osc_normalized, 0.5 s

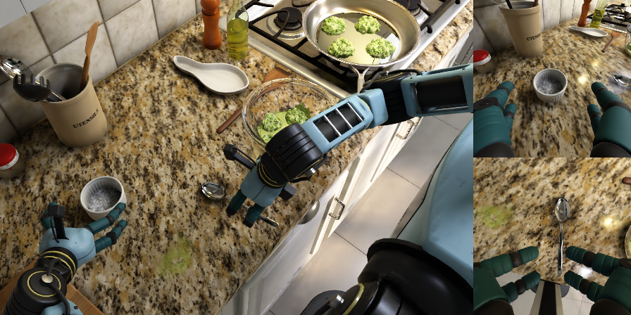R 378 71 90, 33 8 -94, 23 -97 0, 30, tips 19 -23 109, 19 23 109, -19 23 109, -19 -23 109. L 569 305 108, 56 -64 -52, -75 -66 0, 109, tips 19 63 131, 19 -63 131, -19 -63 131, -19 63 131. Camera 119 394 825, 38 -43 -82, -75 -66 0

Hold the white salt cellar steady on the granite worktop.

[-0.041, -0.004, -0.035, -0.015, 0.026, -0.013, 0.47, 0.000, 0.000, 0.000, 0.000, 0.000, 0.000, 0.000, 0.000, 0.000, 0.000, 0.000, 0.000, 0.034, -0.023, -0.036, 0.004, 0.014, -0.013, -0.96, 0.000, 0.000, 0.000, 0.000, 0.000, 0.000, 0.000, 0.000, 0.000, 0.000, 0.000, 0.000]
